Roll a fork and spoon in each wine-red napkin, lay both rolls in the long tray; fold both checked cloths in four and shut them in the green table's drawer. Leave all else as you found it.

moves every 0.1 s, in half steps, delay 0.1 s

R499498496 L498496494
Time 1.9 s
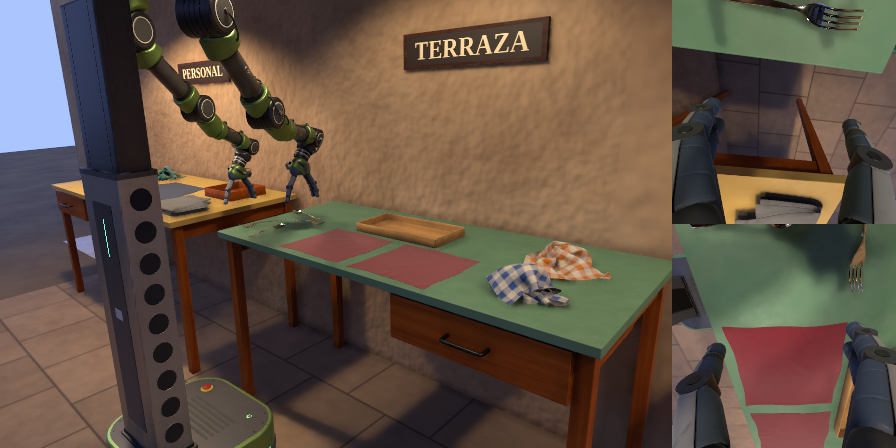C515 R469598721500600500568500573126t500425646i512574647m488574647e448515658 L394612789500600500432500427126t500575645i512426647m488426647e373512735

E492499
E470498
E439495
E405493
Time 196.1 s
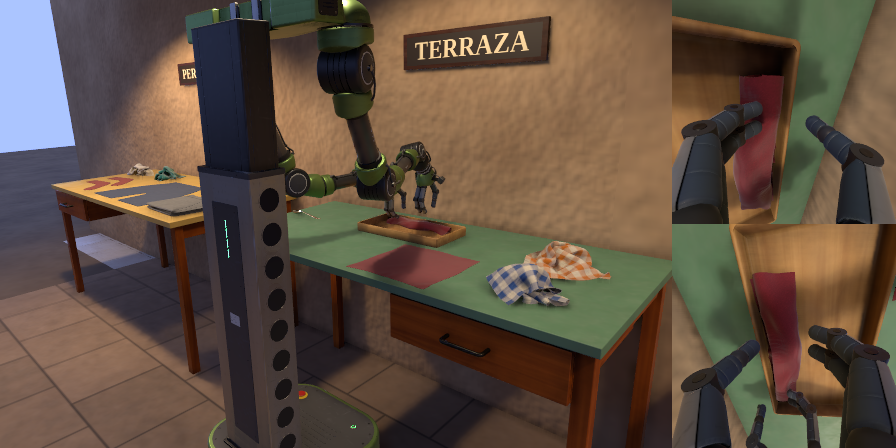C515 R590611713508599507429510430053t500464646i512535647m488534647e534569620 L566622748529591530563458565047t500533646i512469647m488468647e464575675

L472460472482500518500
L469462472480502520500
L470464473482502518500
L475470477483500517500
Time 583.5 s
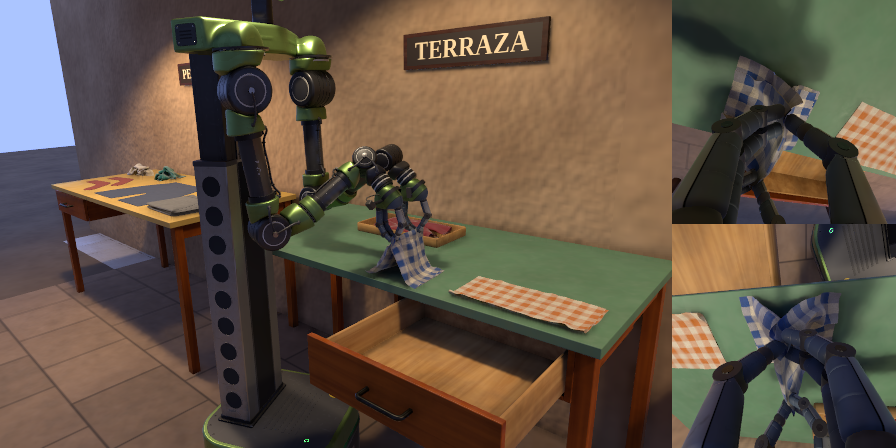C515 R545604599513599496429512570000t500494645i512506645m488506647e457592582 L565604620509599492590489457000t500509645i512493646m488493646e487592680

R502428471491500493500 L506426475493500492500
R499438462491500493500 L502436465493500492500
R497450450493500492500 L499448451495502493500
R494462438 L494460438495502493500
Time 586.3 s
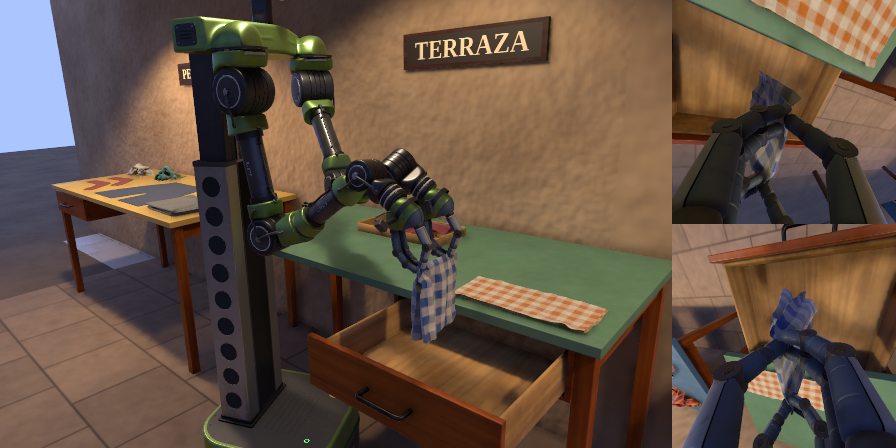C515 R550596508526595483432530567000t500494645i512506645m488506647e460591569 L570596529522595480583471452000t500509645i512493646m488493646e510570625

R523520475 L523518476
R517512483 L518512485
R509506490 L510506492
L506502498499500498500
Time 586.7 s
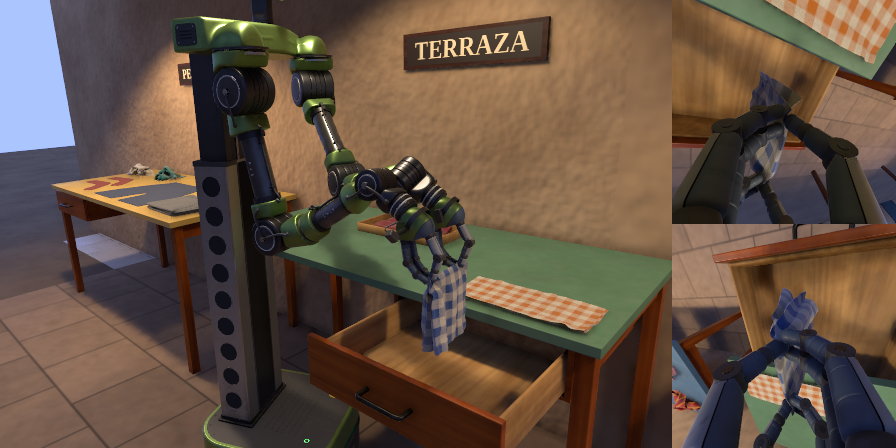C515 R554599503526595483432531567000t500494645i512506645m488506647e463590567 L574599523522595480583470453000t500509645i512493646m488493646e512566621

R500500500
hold
R499500503
hold
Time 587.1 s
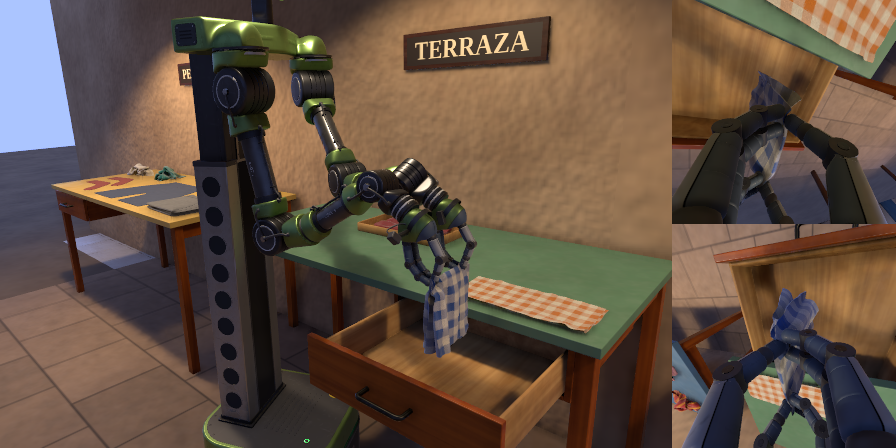C515 R555600502526595483432531567000t500494645i512506645m488506647e464590567 L575600523523595479583470453000t500509645i512493646m488493646e512566621

hold
hold
hold
hold
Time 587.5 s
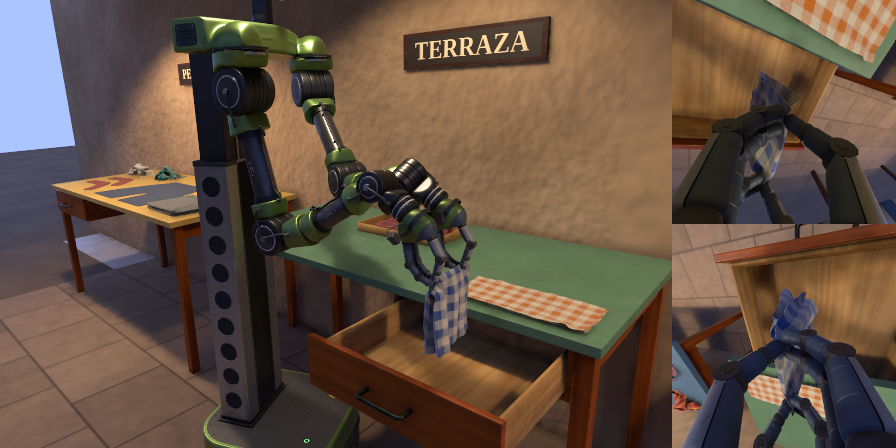C515 R555600502527595483432531567000t500494645i512506645m488506647e464590567 L575600523523595479583470453000t500509645i512493646m488493646e512566621

hold
hold
hold
hold
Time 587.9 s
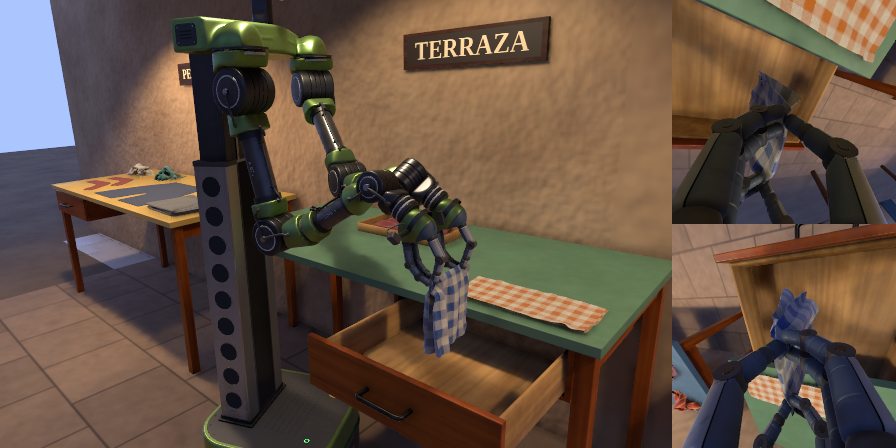C515 R555600502527595483432531567000t500494645i512506645m488506647e464590567 L575600523523595479583470453000t500509645i512493646m488493646e512566621

hold
hold
hold
R499500503 L500498504
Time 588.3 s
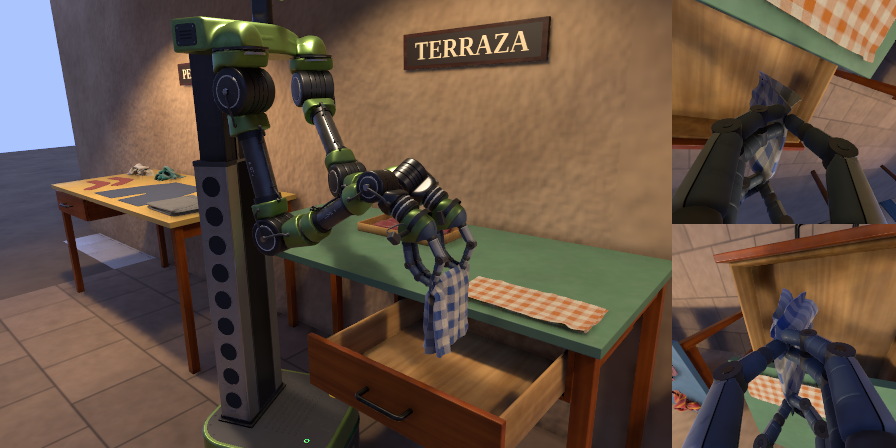C515 R555600502527595483432531567000t500494645i512506645m488506647e464590567 L575600523523595479583470453000t500509645i512493646m488493646e512566621

R499510503e502510499 L500508504e502510499
R499528503e504528499 L500526504e502526499
R499548503e502544499 L500546504e502544499
R499560503e500554500 L501560504e502552499
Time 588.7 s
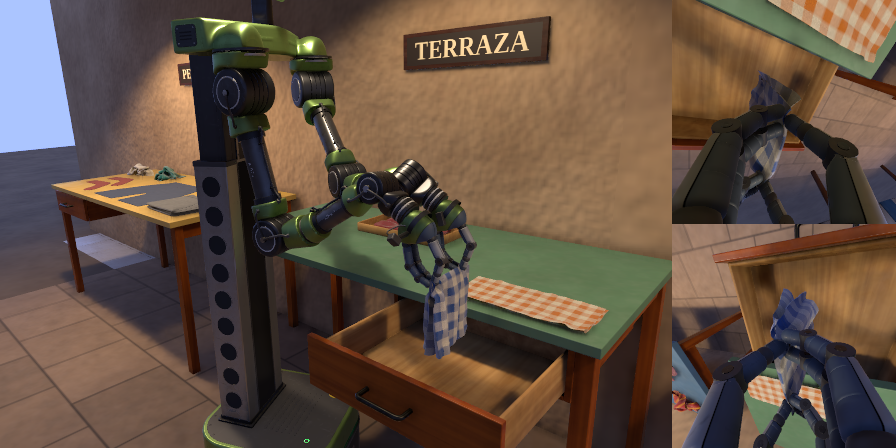C515 R555601502527595483432531567000t500494645i512506645m488506647e463591567 L575601523523595479583470453000t500509645i512493646m488493646e512567621

R499564503e498556501 L501564504e502556499
R499558503e500556500 L501558504e502554499
R499544503e505554496 L500544504e501552497
R499524503e507538495 Le503536497
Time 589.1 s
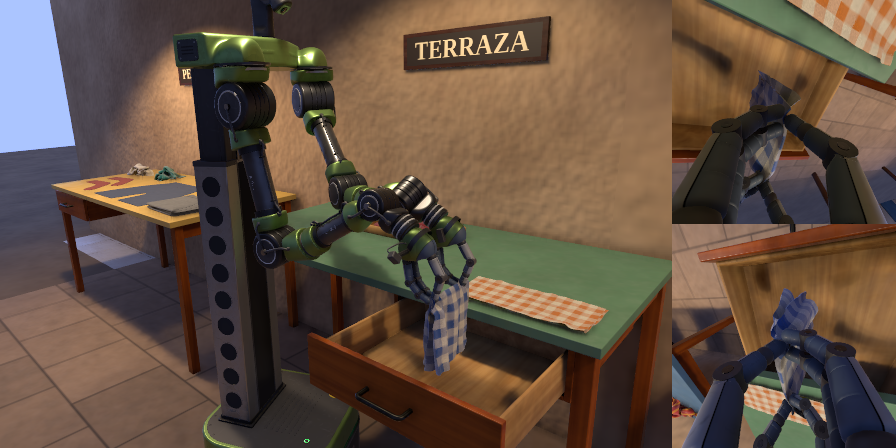C515 R555612502527595483432531567000t500494645i512506645m488506647e463600567 L575612523523595479583470453000t500509645i512493646m488493646e512576621

hold
hold
hold
hold
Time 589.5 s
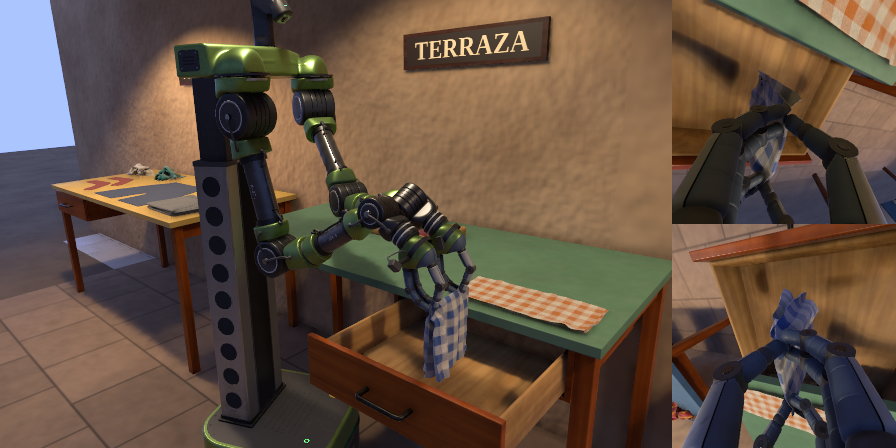C515 R555615502527595483432531567000t500494645i512506645m488506647e464605567 L575615523523595479583470453000t500509645i512493646m488493646e513581621

hold
R499502498 L502502499
R502506495500502500500 L505506496
R507514489499504498500 L509514490499502498500
R511520483 L513520484
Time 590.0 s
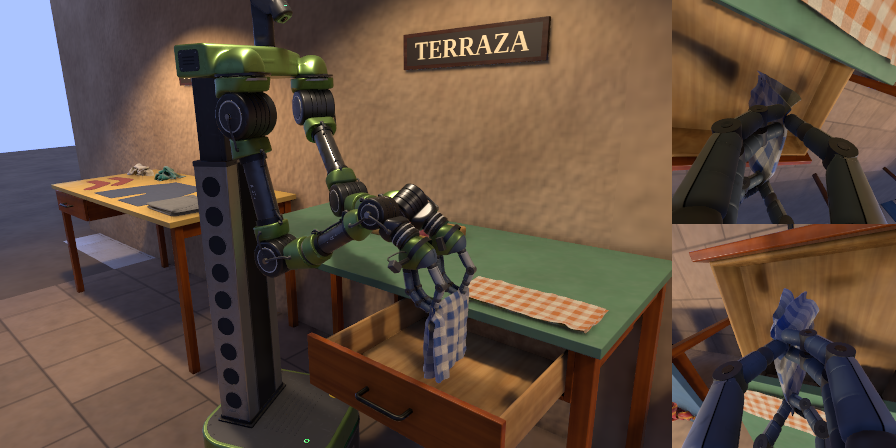C515 R555616501527595483432531567000t500494645i512506645m488506647e464605567 L575616522523595479583470453000t500509645i512493646m488493646e513580621

R515528477497506497500 L518528479497502497500
R519532472497508497500 L522532473496502495500
R521536469497508497500 L523536470496502495500
R521538469497508497500 L524536468496504495500
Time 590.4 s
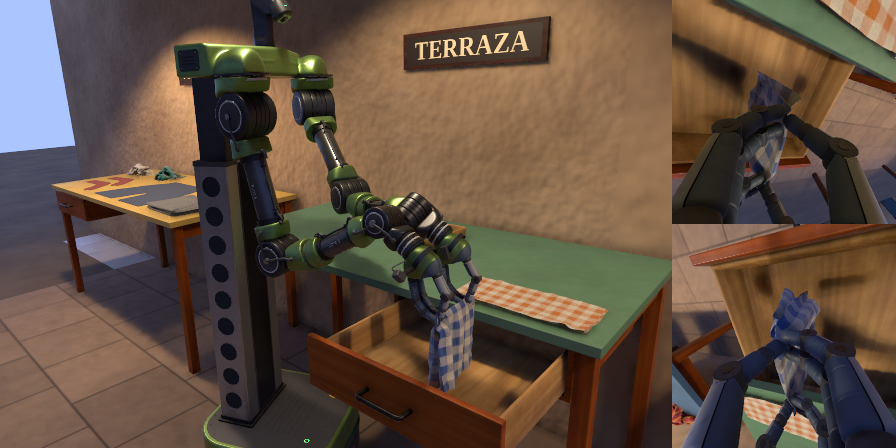C515 R558620498527594481435532569000t500494645i512506645m488506647e465605566 L578621518524594478582468452000t500509645i512493646m488493646e514578618

R519534472498508494500 L522534473
R516530475498508494500 L519528476499502496500
R514522480 L515520484499502496500
R508516486497504499500 L509514490
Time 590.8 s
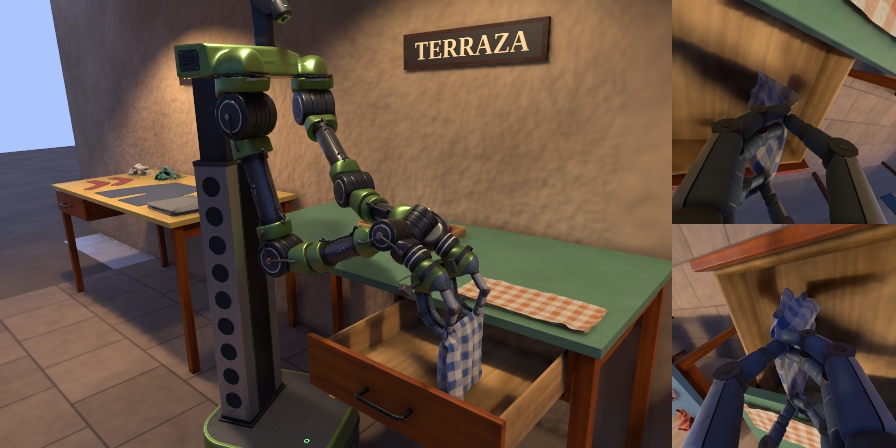C515 R561626493528594479439534571000t500494645i512506645m488506647e466604564 L582626513526594477580466451000t500509645i512493646m488493646e517572614

R499510496 L500510500
R490510508 L493510509
R480512520500500500500 L480512522500500500500
R470516528501500502500 L471518532501500502500
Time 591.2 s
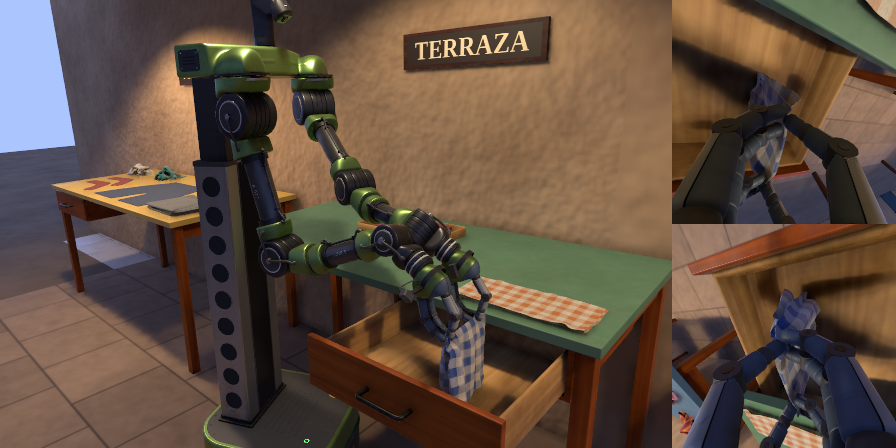C515 R561628492528593478440535572000t500494645i512506645m488506647e467604564 L582628512526593476580465451000t500509645i512493646m488493646e517570612

R460522536 L463522539
R455526540503500503500 L458524543503500503500
R454526543 L457526546
R454526543503498503500 L456528544
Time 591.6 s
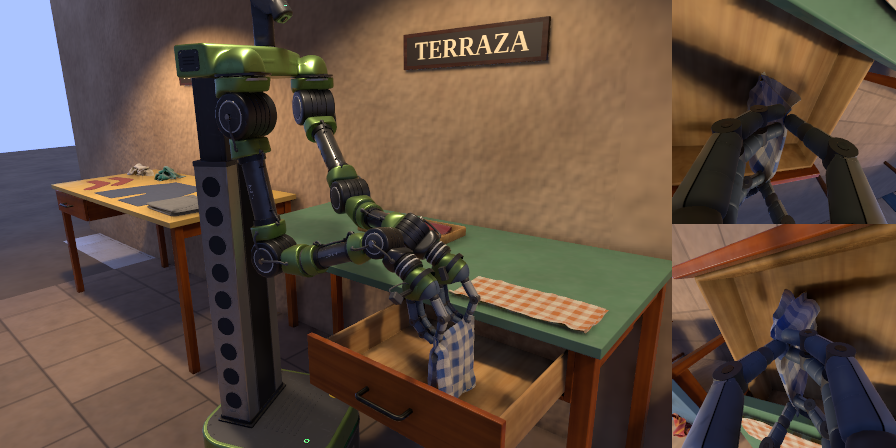C515 R556632497527594479439533572000t500494645i512506645m488506647e461606568 L576632518525594477580466450000t500509645i512493646m488493646e514577618

R454528543 L457528546503500503500
R454528543501498504500 L456528544
R456528542501500504500 L457528546503500503500
R456528542501500504500 L456530544503500503500
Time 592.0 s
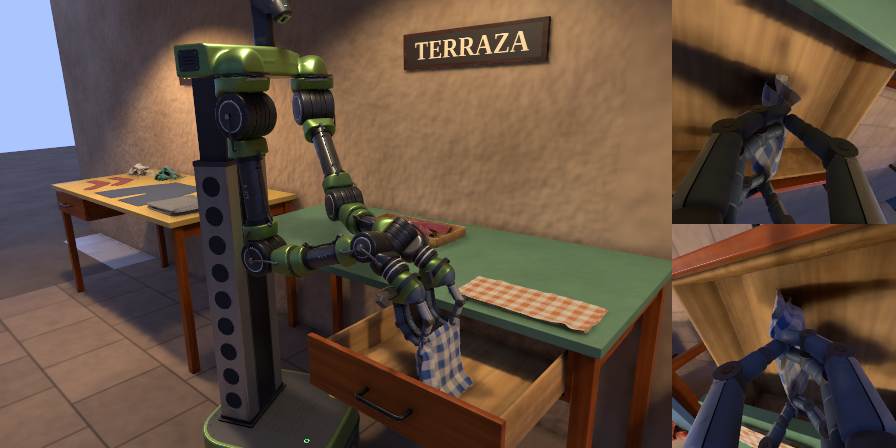C515 R549637504526595481438532572000t500494645i512506645m488506647e453607574 L569637524524595478580468450000t500509645i512493646m488493646e509585625

R457532539504500505500 L458532543504500505500
R459536539504498505500 L460536541504500505500
R461538538505498507500 L461540540507500506500
R461540538505498507500 L463540539507500506500
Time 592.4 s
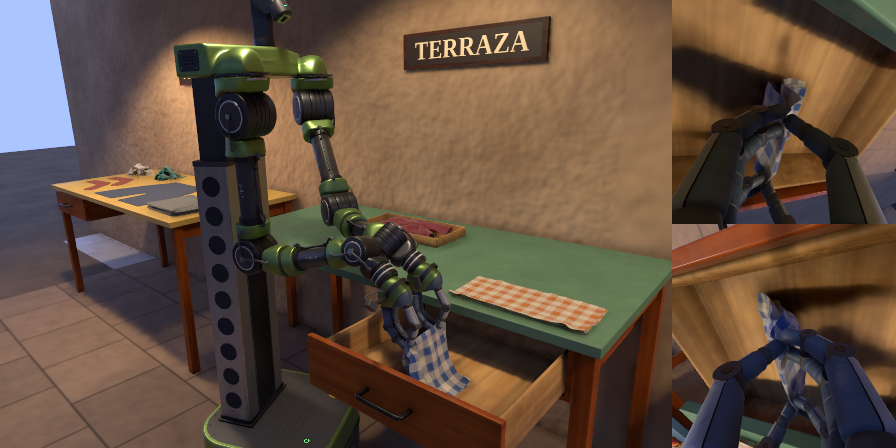C515 R542642510524596483437529572000t500494645i512506645m488506647e446607578 L562642531521596480581471449000t500509645i512493646m488493646e505591631

R460542536507498506500 L463540539507498506500
R460542536507498506500 L463542539507500506500
R462542535507498506500 L463542537507500506500
R463542537505498509500 L463542539507500506500
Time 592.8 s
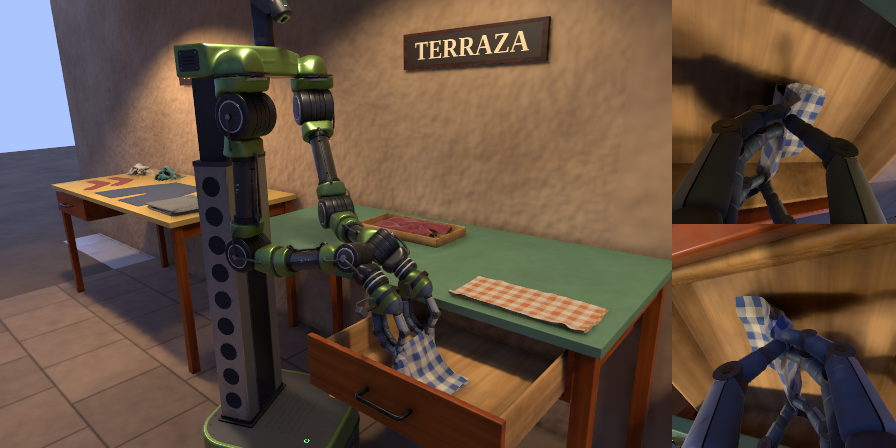C515 R536649516521597486435524572000t500494645i512506645m488506647e441607582 L556649536518597483582476448000t500509645i512493646m488493646e502594635

R463542537505498509500 L464540537507500506500
R461542538505498507500 L463542539507500506500
R460542536505498507500 L464540537507500506500
R462540535507500506500 L464540537505500507500
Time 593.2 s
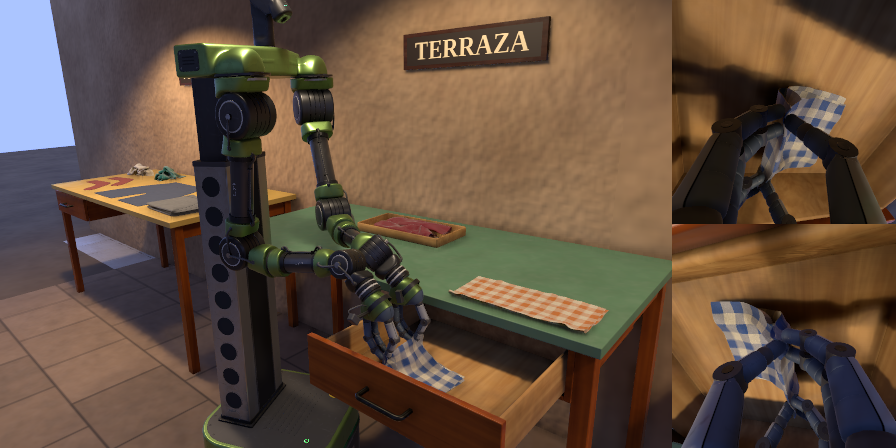C515 R530656521517598489433519572000t500494645i512506645m488506647e436606584 L550656542515598487583480447000t500508645i512493646m488493646e500596640

R467536531 L469536533505500507500
R470534528504500505500 L472534529
R475530524 L477530525504500505500
R479526518503500503500 L480526522
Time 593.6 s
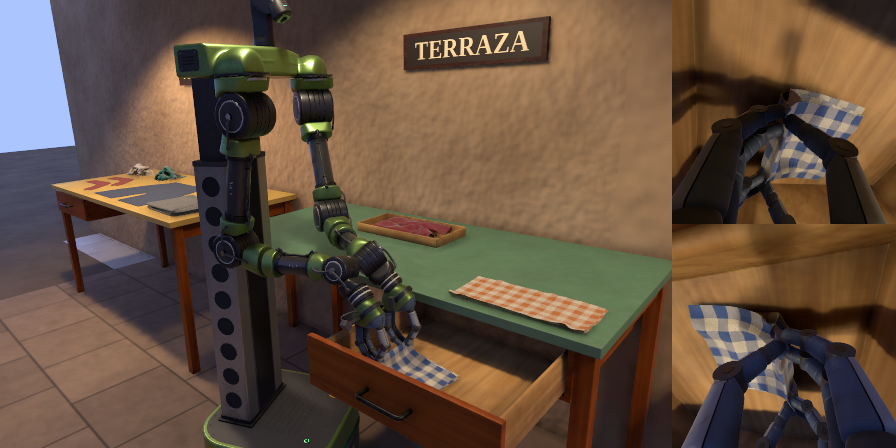C515 R525662526514599492432516572000t500494645i512506645m488506647e431605587 L545662547512599489583484447000t500508645i512493646m488493646e498599644

R482520515 L485520516
R487514511 L488514513
hold
hold
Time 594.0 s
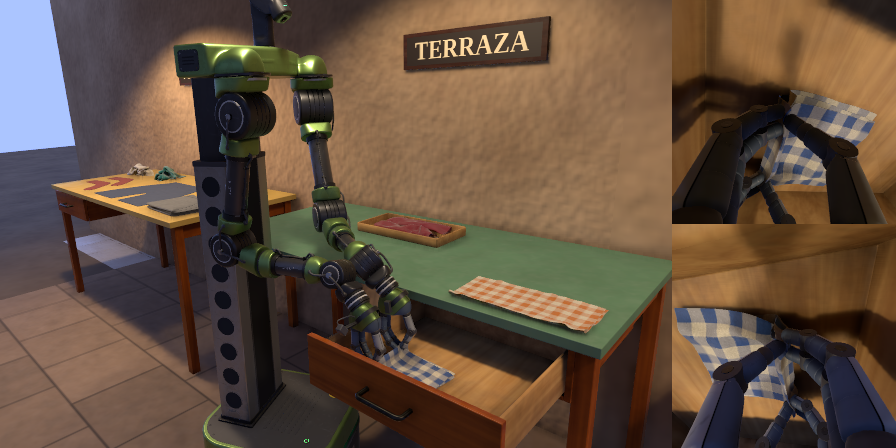C515 R523665529513599493432514572000t500494645i512506645m488506647e429605588 L543665549510599490583486447000t500508645i512493646m488493646e497600645

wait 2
R497500503501500502500i500489495 L500500504503498501500
R495500504t500511494i500495497m500490495 L498500505t500489494i500507497m500508496
R493500505501500504500t500495498i500508500m500505498 L496500506503500503500t500504499i500494500m500494499
R494500507503500503500t500482500i500518501m500517499 L495500508503500503500t500516501i500484501m500484500
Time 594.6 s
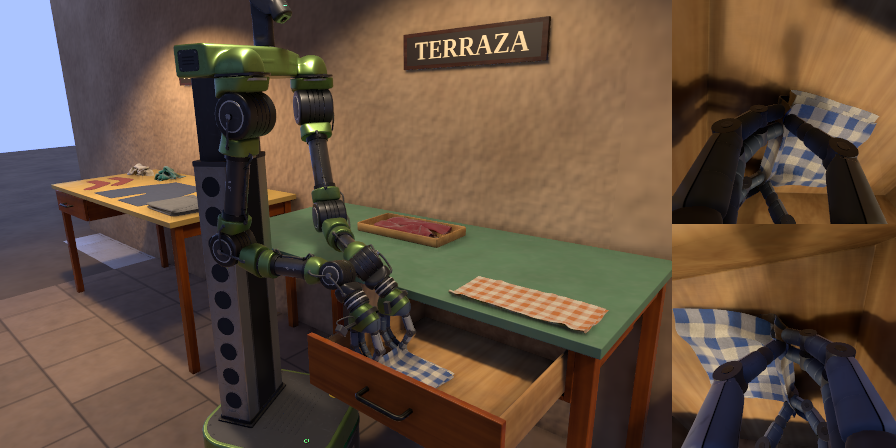C515 R522666529512599493432513572000t500494645i512506645m488507647e429605588 L542666549510599491584487447000t500509645i512493646m488493646e497600645

R494500507503500503500t500479501i500519502m500519500 L495500508503500503500t500518501i500482501m500482500
R496500506503500503500t500484502
Rt500494501i500506501m500507501 L497500503501500502500t500506500i500494500m500494500
R497498503i500502500m500502500
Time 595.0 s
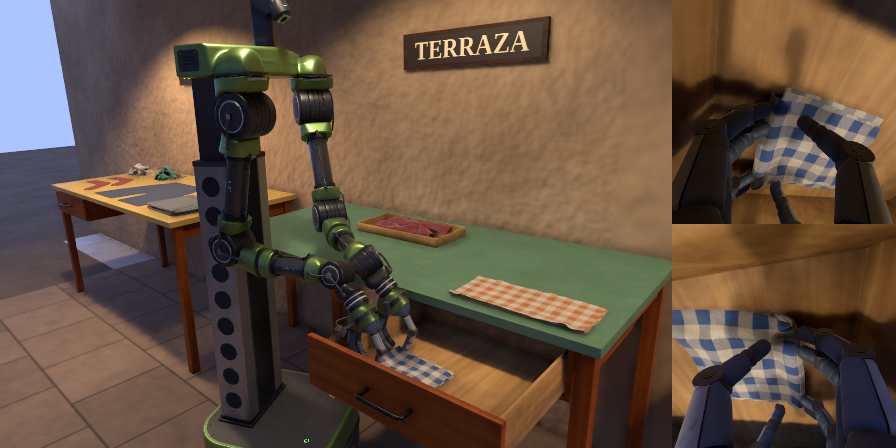C515 R521666530510599495432511572031t500475645i512524646m488524646e429605588 L542666551508599493584489447031t500525645i512477647m488476646e497600646

hold
L498496501
R499494503 L499494503
R499490503 L499488503
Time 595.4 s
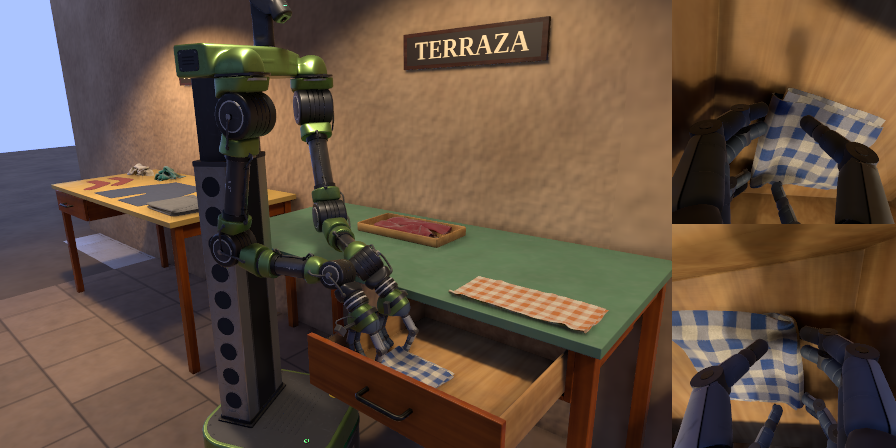C515 R521666530510599496432510572034t500474646i512525646m488525647e429605588 L542666551508599493584489447035t500527645i512475647m488475646e497600646

R499482503 L497482503
R498476505 L497476503
R498470505 L497470503
R498464505 L497466503
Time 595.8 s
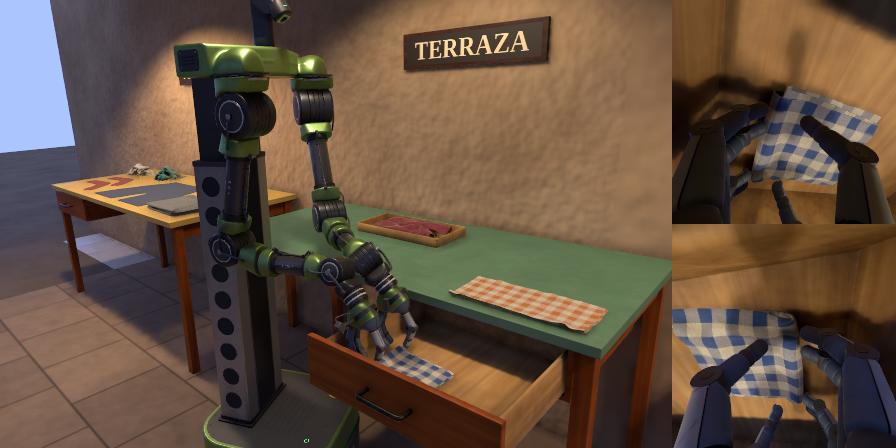C515 R521663530510599496432510572034t500474646i512525646m488525647e429604588 L541664551508599493584489447035t500527645i512475647m488475646e497600646

R499460503 L498460505
R499454503 L500454504
R501442502497500499500 L501442504499500498500
R504432500 L505432502
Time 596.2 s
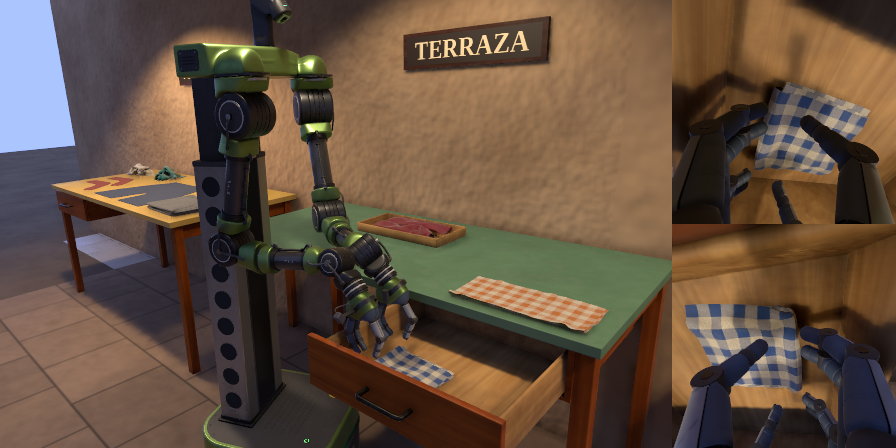C515 R521657530510599496432510572034t500474646i512525646m488525647e428604588 L541657551508599493584489447035t500527645i512475647m488475646e496600647

R507422502497500497500 L507422502497500497500
R509416501 L509416501
R513412500497500497500 L513412500497498497500
R516410498497500497500 L517410500497498497500
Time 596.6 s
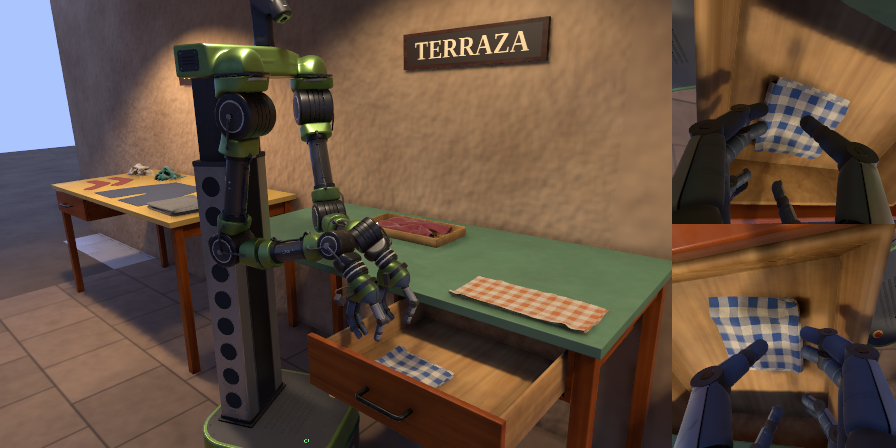C515 R522645530511599494432512572034t500474646i512525646m488525647e429605588 L542645551509599491584487447035t500527645i512475647m488475646e496600647

R520408497497500497500 L524410502497496497500
R525410497497500497500 L531410503497494497500
R529412498497500497500 L536412504497492497500
R529418498497500497500 L536418504497492497500
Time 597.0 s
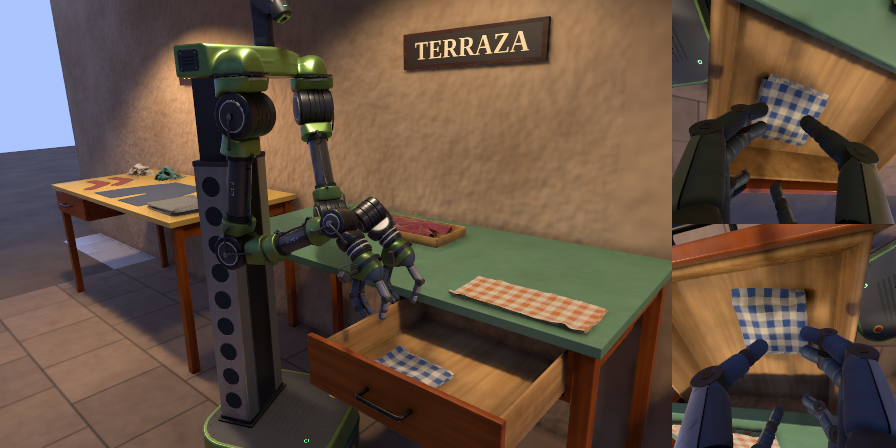C515 R525630529513599492432515572034t500474646i512525646m488525647e433606585 L547630551511599489585485449035t500527645i512475647m488475646e498599645

R525434497 L531434503497492497500
R518452498499500496500 L522450502497494499500
R509472501499500498500 L512472504
hold
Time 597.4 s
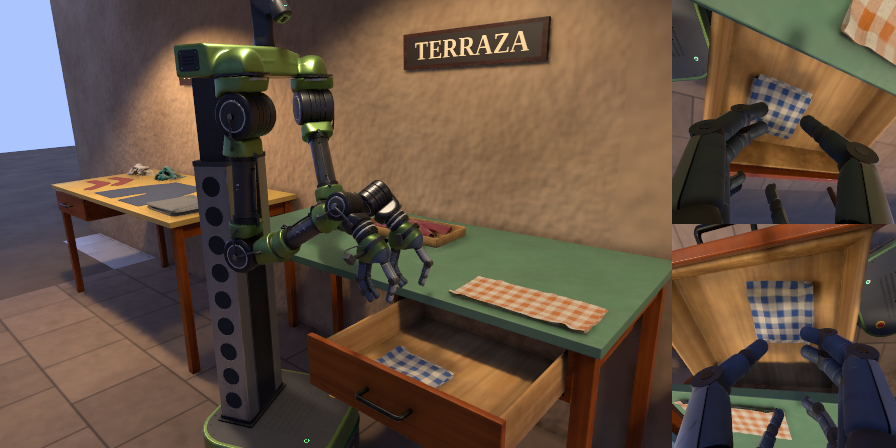C515 R530620529515598491432517572034t500474646i512525646m488525647e440607581 L552620551513599488587483453035t500527645i512475646m488475646e500598642

R501494502
hold
hold
hold
